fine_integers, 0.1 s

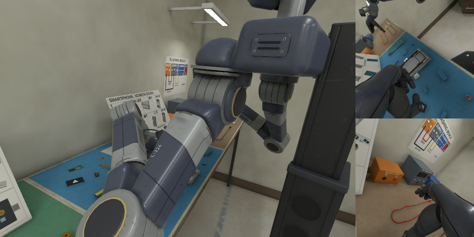R 482 -360 120, 32 -12 -94, 82 -46 34, 96, tips 15 -12 123, 21 106 124, 4 106 125, -13 107 122, -28 104 102. L 287 191 80, -1 3 -100, -12 99 3, 5, tips 18 -33 106, 18 -61 108, 6 -44 74, -10 -40 66, -22 -39 59. Base. Camera -132 572 434, 64 -72 -28, -73 -68 8
48173,-35951,12040,24536,14606,3127,9600,1494,-1205,12306,2111,10565,12424,395,10633,12532,-1255,10669,12163,-2815,10436,10223,28687,19139,7987,1917,-31238,-452,464,1788,-3262,10636,1814,-6088,10812,605,-4363,7405,-974,-3996,6571,-2167,-3906,5918,0,0,0

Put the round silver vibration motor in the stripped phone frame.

48176,-35972,12006,24548,14609,3115,9600,1492,-1200,12307,2113,10562,12425,393,10631,12533,-1256,10666,12164,-2816,10434,10224,27376,19293,8550,-132,-31280,-332,431,1782,-3259,10628,1809,-6047,10805,571,-4388,7397,-981,-4065,6495,-2110,-3873,5872,0,2,-1
